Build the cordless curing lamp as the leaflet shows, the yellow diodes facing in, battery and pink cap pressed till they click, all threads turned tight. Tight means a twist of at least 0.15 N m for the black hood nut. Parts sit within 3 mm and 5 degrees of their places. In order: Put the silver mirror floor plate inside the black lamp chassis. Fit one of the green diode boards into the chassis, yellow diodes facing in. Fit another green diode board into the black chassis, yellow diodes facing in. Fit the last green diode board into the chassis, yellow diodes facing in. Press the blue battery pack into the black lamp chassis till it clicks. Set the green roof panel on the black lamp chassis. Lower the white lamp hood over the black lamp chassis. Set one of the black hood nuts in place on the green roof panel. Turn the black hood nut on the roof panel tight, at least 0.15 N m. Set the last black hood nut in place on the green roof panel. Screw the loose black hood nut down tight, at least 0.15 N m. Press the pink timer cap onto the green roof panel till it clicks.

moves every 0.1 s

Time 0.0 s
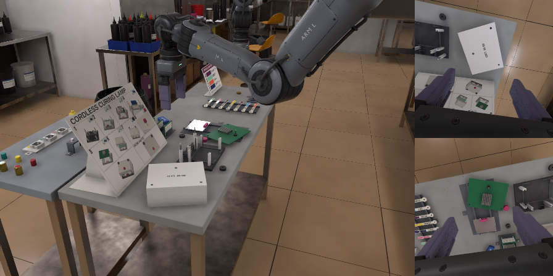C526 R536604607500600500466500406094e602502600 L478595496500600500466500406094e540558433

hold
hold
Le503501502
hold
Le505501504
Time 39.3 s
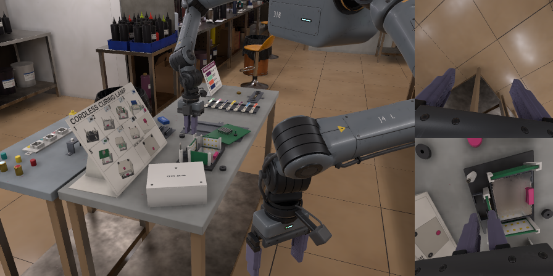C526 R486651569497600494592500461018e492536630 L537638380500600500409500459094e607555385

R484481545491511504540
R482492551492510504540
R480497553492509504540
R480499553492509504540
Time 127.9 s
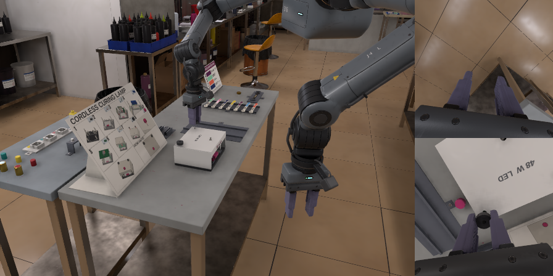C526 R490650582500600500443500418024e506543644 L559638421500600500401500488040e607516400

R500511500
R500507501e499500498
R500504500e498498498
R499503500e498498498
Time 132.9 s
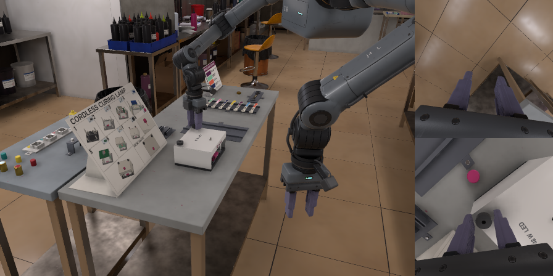C526 R490654583500600500568500427034e519561646 L559638421500600500401500488040e607515400

R500500500500445500500e491489500
R500500500500445500500
R500500500500445500500
R500500500500444500500
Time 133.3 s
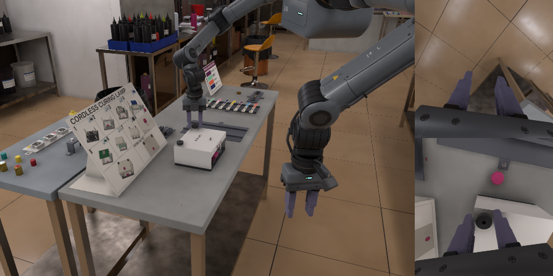C526 R490654583500600500599500513034e515557646 L559638421500600500401500488040e607515400

R500500500500445500500
R500500500500445500500e491488499
R500500500500445500500
R500500500500445500500
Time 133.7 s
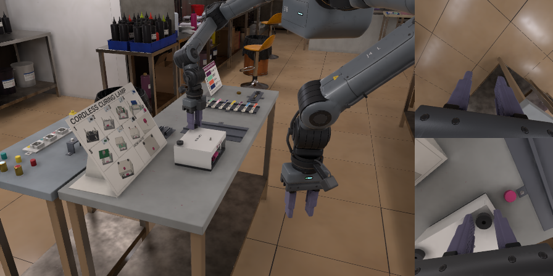C526 R490654583500600500557500582034e512552645 L558638421500600500401500488040e607515400

R501500500500445500500
R500500499500445500500
R499500500500444500500
R500500500500444500500e491486496
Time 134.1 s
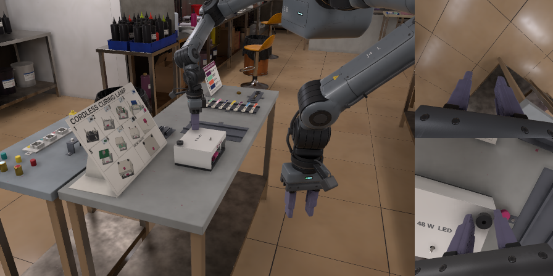C526 R490654583500600500476500597034e509548644 L558638421500600500401500488040e607515400

R500500500500445500500
R500500500500445500500
R500500500500445500500
R500499500500445500500
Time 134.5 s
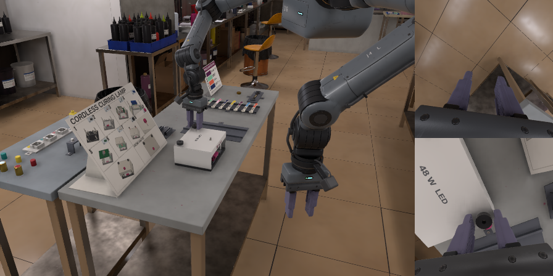C526 R490654583500600500411500546034e505542642 L559638421500600500401500488040e607515400

R500500500500445500500
R500500500500445500500e491486492
R500500500500445500500
R500500500500445500483
